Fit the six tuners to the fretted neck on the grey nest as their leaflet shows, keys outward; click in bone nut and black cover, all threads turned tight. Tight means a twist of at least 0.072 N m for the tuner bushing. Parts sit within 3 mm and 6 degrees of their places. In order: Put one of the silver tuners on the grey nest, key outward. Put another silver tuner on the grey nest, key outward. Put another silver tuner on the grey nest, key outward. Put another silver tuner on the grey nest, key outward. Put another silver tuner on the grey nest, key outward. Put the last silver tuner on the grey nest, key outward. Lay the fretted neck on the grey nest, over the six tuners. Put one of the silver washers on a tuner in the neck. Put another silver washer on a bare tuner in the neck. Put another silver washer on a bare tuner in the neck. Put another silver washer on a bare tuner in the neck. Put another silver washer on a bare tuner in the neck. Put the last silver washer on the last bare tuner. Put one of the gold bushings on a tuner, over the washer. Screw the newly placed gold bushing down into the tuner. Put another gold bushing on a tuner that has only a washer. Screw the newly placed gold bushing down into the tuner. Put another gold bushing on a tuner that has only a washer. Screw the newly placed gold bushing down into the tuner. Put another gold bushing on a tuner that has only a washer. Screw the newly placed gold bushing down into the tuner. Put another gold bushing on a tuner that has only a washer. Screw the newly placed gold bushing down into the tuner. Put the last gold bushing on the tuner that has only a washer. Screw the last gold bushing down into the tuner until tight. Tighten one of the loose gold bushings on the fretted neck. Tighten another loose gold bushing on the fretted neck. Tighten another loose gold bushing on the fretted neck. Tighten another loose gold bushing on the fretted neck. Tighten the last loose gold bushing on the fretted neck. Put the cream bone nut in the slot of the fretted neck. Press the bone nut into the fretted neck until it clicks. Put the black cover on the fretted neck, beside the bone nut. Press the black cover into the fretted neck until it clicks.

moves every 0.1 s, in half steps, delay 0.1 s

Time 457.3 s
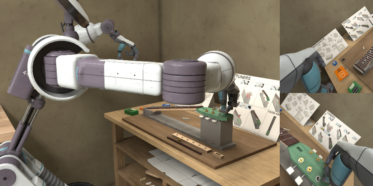C513 R595596562499600500574501567000t524543633i527570635m509555579e529535441 L478553721500600500407500464042t522484647i521399648m509445593e343529716

R496502498498578498500e518496528
R496502498498586498500
R496502500498594498500e536498564
R496502500496602498500
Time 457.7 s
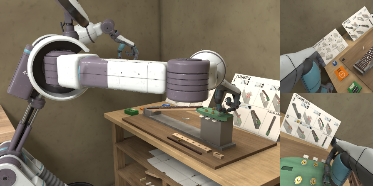C513 R595596562499600501599501514000t524543633i527570635m509555579e532535446 L478552721500600500407500464042t522484647i521399648m509445593e342529716

R496502500496604498500e546502595
R496502502496590498500t501504498i501496498
R496502502494552499500t500501500i500499500
Rt500499500i500501500
